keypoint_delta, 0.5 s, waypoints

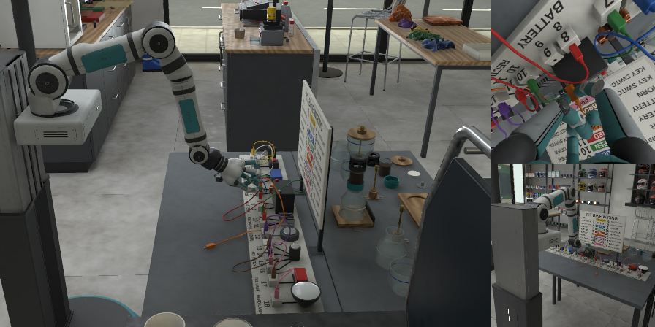R 64 909 1688, 84 55 5, 55 -84 2, 39, tips 0 28 99, 12 -2 143, 16 21 108, -16 21 108, -12 -2 142. Base. Camera 1022, 1 44 90, 100 -2 0

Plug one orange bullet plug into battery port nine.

R506543501502495500497503500t500500500i488500493m500500500r500500501l511501493 B500500500
